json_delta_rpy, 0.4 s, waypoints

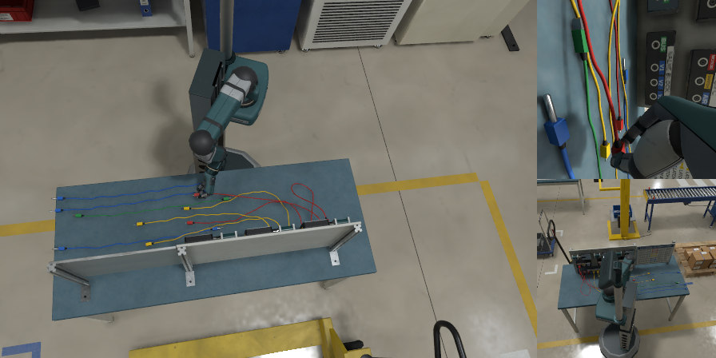R -54 -373 945, -62 -35 -71, 49 -87 -1, 0, tips 15 36 124, 16 58 125, 7 45 63. Base. Camera 219 -981 2802, 2 38 -92, 97 21 11

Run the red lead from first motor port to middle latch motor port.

{"arm": {"position": {"x": 37.2, "y": -0.5, "z": 58.1}, "rotation": {"roll": 19.8, "pitch": 0.3, "yaw": 12.1}, "thumb": {"thumb_x": 5.0, "thumb_y": 33.0, "thumb_z": -17.0}, "index": {"index_x": 6.0, "index_y": -34.0, "index_z": -19.0}, "middle": {"middle_x": 0.0, "middle_y": 0.1, "middle_z": 0.0}}}
